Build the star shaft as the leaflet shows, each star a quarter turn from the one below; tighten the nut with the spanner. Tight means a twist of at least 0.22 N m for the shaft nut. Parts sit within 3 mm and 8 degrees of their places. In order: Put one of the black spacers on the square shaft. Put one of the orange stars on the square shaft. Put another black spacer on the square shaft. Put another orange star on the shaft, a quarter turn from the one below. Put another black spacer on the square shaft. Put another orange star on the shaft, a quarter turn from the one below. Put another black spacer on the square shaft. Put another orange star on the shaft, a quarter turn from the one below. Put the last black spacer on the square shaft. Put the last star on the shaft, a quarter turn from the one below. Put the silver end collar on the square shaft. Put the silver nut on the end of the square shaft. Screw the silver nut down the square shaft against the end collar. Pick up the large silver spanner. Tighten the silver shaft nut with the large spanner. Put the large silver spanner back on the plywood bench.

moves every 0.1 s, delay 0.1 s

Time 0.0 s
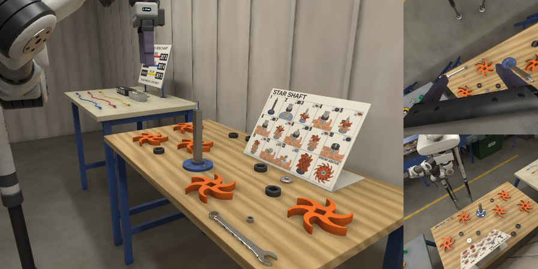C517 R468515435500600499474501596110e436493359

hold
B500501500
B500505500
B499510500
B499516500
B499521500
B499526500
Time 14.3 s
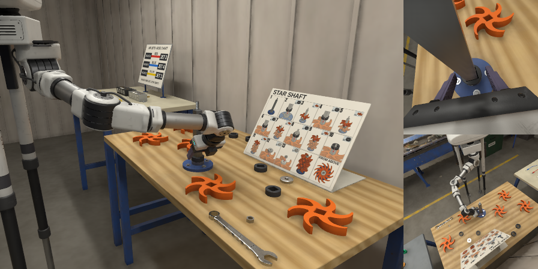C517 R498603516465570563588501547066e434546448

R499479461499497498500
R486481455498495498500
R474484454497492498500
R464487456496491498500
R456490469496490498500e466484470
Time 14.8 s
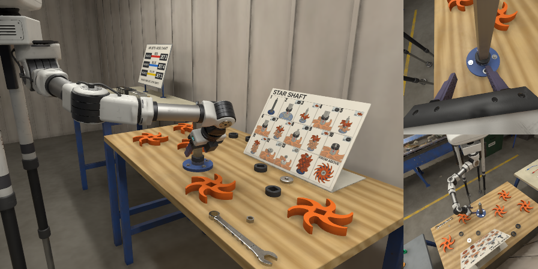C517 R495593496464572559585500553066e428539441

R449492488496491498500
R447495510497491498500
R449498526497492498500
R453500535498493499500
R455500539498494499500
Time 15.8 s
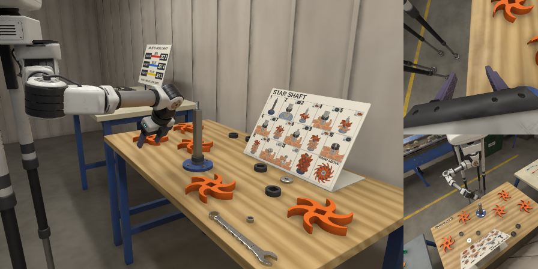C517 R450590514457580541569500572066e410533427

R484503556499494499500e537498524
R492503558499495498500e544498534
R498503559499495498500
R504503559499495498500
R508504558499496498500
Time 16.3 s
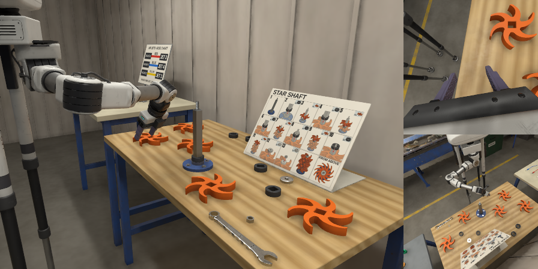C517 R443592542455583534561500579066e429533441

R511504558499496498500
R512504558499496498500
R511504553499496498500
R509503543500497498500
R506502528
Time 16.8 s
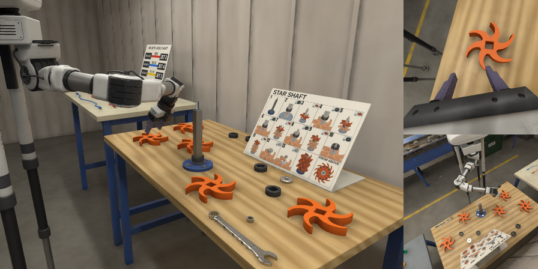C517 R448594572455585528554501584066e450534471

R503501513
R501500503500500500500
R501500500
hold
R500501500500500500463
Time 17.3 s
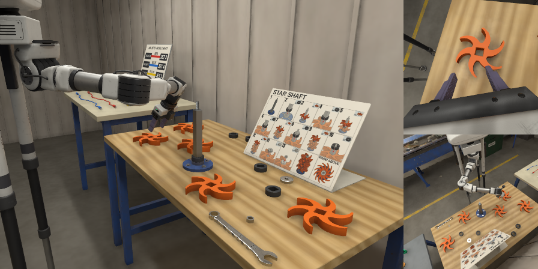C517 R450594578455585528554500584066e452535474

R498505501
R496511502
R494515503
R494515503
R494514503
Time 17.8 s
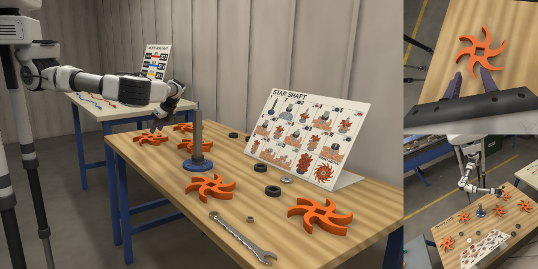C517 R448598578455585528554500584035e452537475

R494515502
R495515502
R496515502
R498515502
R498516500
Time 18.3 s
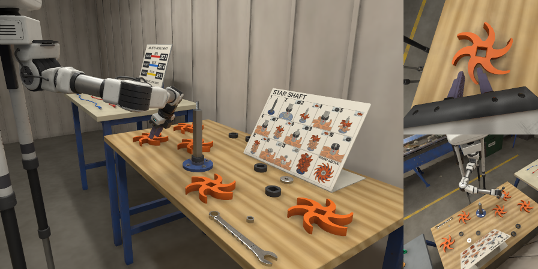C517 R446605579455585528554500584029e452540476

R500515500
R500514500500501499500
R500509500
hold
hold
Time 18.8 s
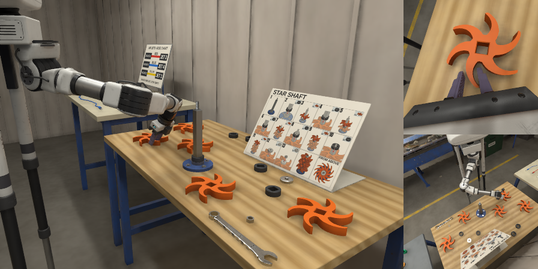C517 R445612580456585528554500584029e451544476

hold
R500500500500500500471
hold
hold
hold
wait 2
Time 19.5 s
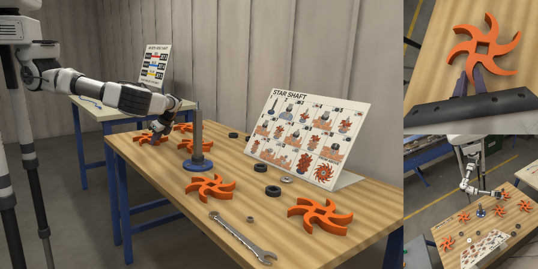C517 R445612579456585528554500584015e451544476

R501492500
R501479499
R502464497501502501500
R504454492501506501500
R508449486501510501500
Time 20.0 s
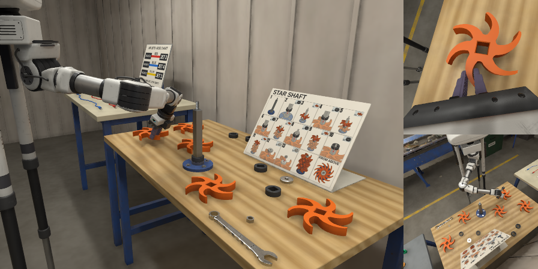C517 R446603579456585529556500583015e451540475

R511447480501514501500
R513447477501517501500
R514447476500518500500
R515447475500517500500
R515448475500517500500
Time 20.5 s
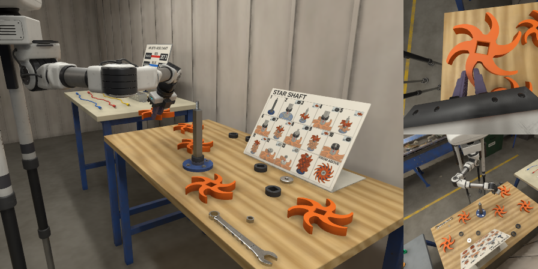C517 R452577568466585540576500566015e445526460

R515449474501518501500
R515451473501519501500
R516455472501520500500
R517461471500520500500
R517468471500520500500e472478478
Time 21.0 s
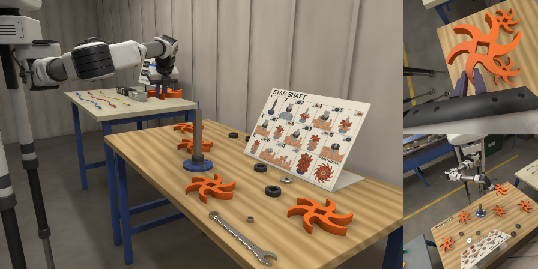C517 R459553555480585549593500538015e433513446

R517475471500520500500e471480479
R517481470501520500500e471485480
R517487470501520500500
R518493470500521500500
R518498470500521500500
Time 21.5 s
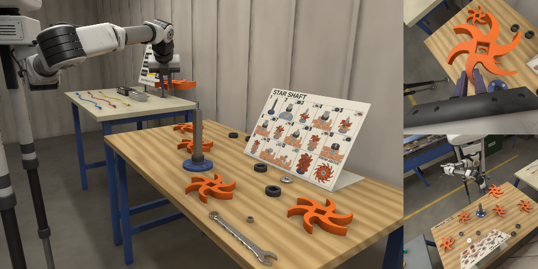C517 R468543540498585553600500503015e419504435

R518501469500520500500
R517502469501520500500
R517502469500520499500
R517502469500520499500
R517502469500520500500
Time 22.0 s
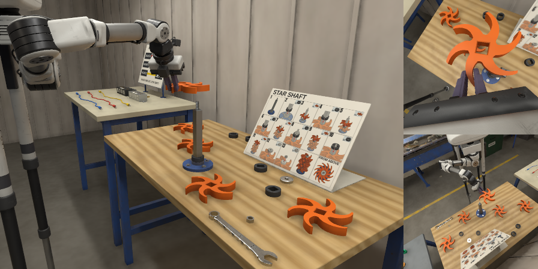C517 R478544523519585549594500465015e404499428

R517503469500520500500
R514506474500517500500
R509512483500511499500
R504519491500506499500
R502525496
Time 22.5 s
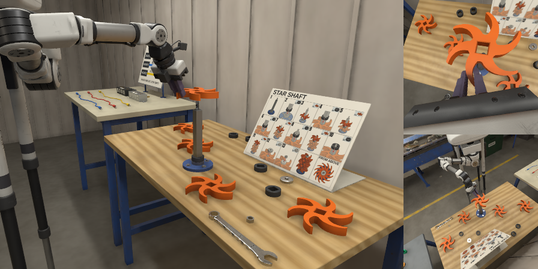C517 R483547513530585543583500444015e398497427

R500522499
R500514501
R500505500
hold
hold
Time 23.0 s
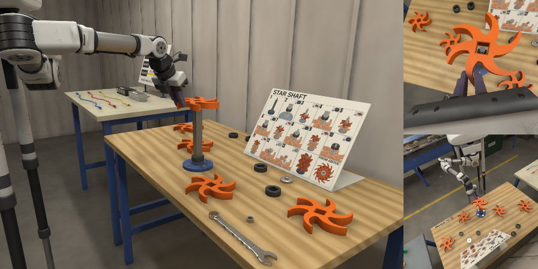C517 R483555512530585543582500443015e398499426

R500504499
R499509499500499500500
R499511499
R500509500
R500511500
R500517500e503503501
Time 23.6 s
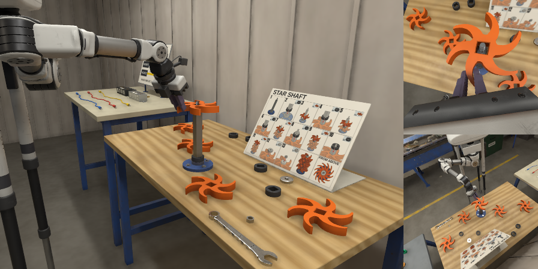C517 R483559512530585543582500443015e399501426

R500528500
R501538500
R500545500
R501546500
R501547500
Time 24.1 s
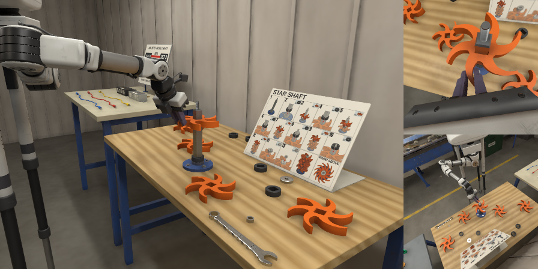C517 R483574512530585543582500443015e401506425

R500546500
R501544500
R501540500
R501531500
R501521500
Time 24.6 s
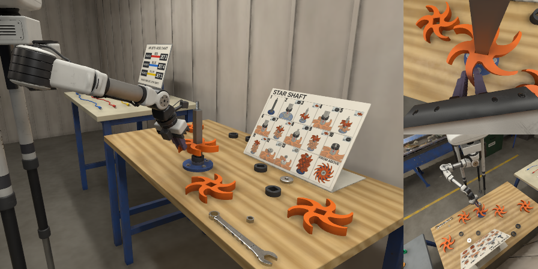C517 R483596512529585543583500444015e406516425

hold
R500503500
hold
hold
R501500500500500501514
hold
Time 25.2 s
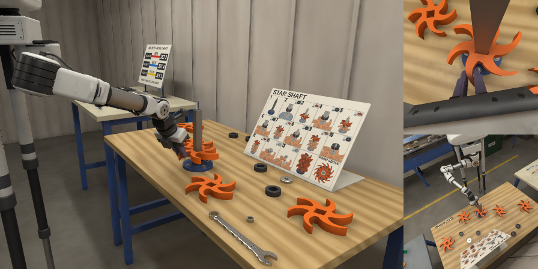C517 R483602512530585543582500443015e407519425

hold
hold
hold
R499500500
R499498499
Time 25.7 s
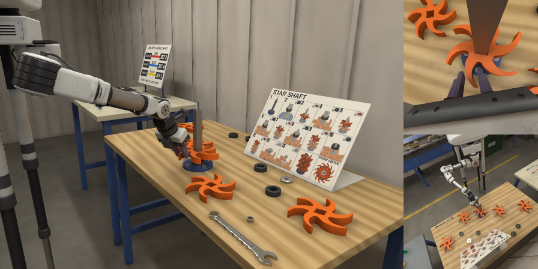C517 R483602512529585543582500443029e407519426

R498488497
R499478493500501499500
R507471484501505499500
R517474476502510499500
R530485471503515498500
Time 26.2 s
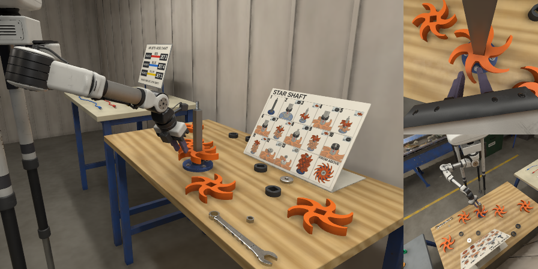C517 R485593508532585543580500440029e402514424

R539498469503517497500
R543505467504519496500
R544506467504519496500
R543506466503519496500
R543507466502519496500
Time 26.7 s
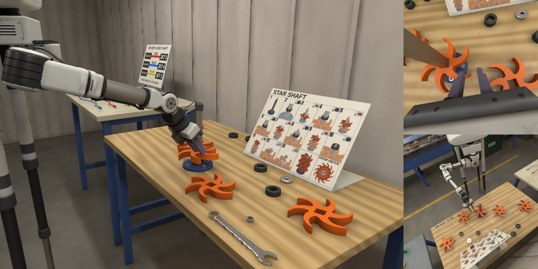C517 R504593492548580535558501419029e404518424

R543507466502520495500
R543507466502520495500
R543506466502520495500
R543507465501519495500
R543507465501519494500
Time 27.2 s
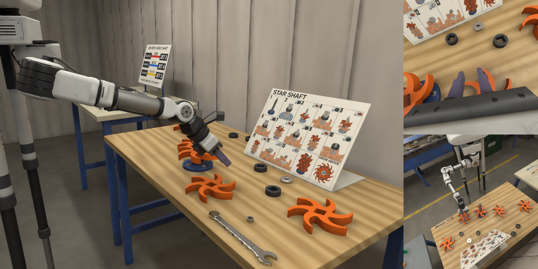C517 R523596476562576521532501405029e409523426

R541507466500519495500
R535505471500517496500
R527503478500513496500
R514502487
R505501495500503499500
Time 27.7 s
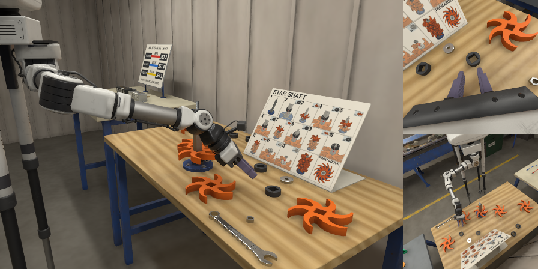C517 R542599461571571503504501400029e418532431

hold
hold
hold
R505504501499500500537
R510509502
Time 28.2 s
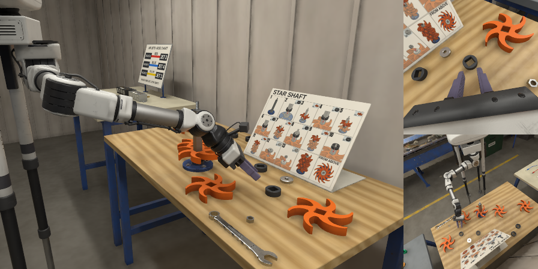C517 R543599460571570501501501400029e418533432

R513512502
R512512502500500499500
R511511501
R512511502
R513510501
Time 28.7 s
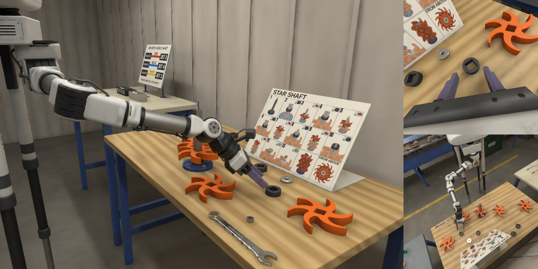C517 R549604461572569501501500400064e423537436

R512511502
R511510501
R512509501
R512509500
R511509500
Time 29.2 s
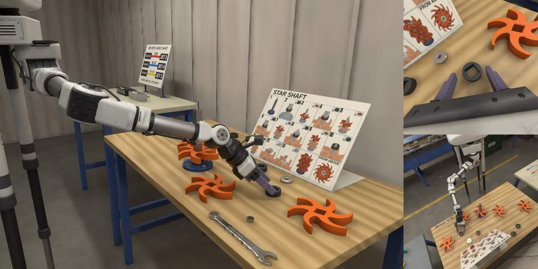C517 R556610461572569501501500400066e429541442

R507506500
R503502500
hold
hold
hold
R500500500500500500469
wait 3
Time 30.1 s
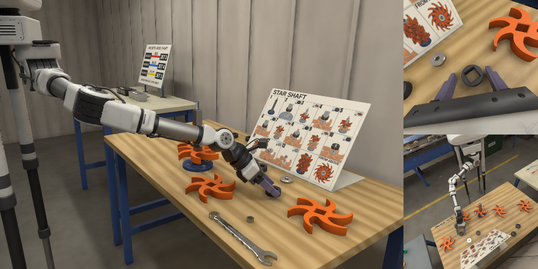C517 R558611461572569501501500400066e431542444

hold
hold
hold
hold
R500493500
R499480501
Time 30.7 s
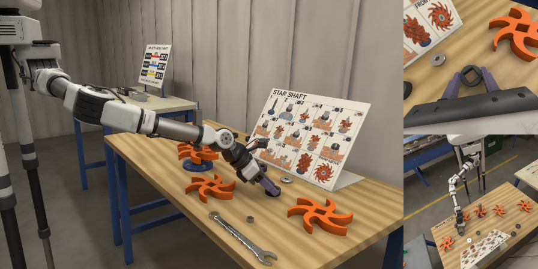C517 R558611461572569501501500400046e431541444

R496466504500499500500e496478491
R491458509e492470488
R484455515500498500500
R478455520
R474457525500498500500
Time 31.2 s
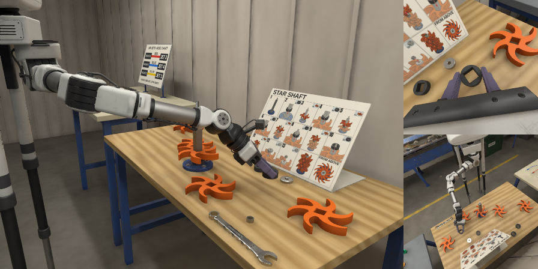C517 R554596464572569501502500400046e428531439

R473457527
R473457527500498500500
R473457526
R472457526500498500500e486470494
R472457527e487470496
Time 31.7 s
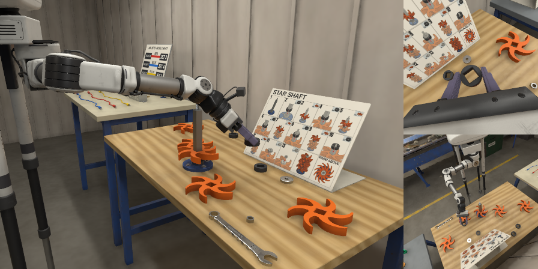C517 R540572478572569503505499400046e418515432

R472457527500498501500e487468498
R473457528501498501500
R472458527501498500500
R471461528500498500500
R469467530500498500500
